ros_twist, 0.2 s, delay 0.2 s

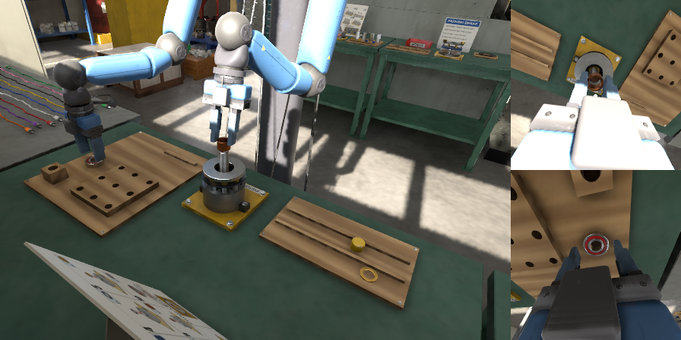R 552 -254 40, 0 0 -100, 0 -100 0, 64. L 460 157 185, 25 7 -97, 26 -97 0, 31. Base. Camera 956 550 516, -71 -43 -55, -55 83 5

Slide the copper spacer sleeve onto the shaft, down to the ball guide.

right_twist: {linear: {x: 0.000, y: 0.000, z: 0.000}, angular: {x: 0.00, y: 0.00, z: 0.00}}
right_gripper: {position: 0.064}
left_twist: {linear: {x: -0.003, y: -0.003, z: -0.080}, angular: {x: 0.00, y: 0.00, z: 0.00}}
left_gripper: {position: 0.000}
cmd_vel: {linear: {x: 0.000, y: 0.000}, angular: {z: 0.00}}
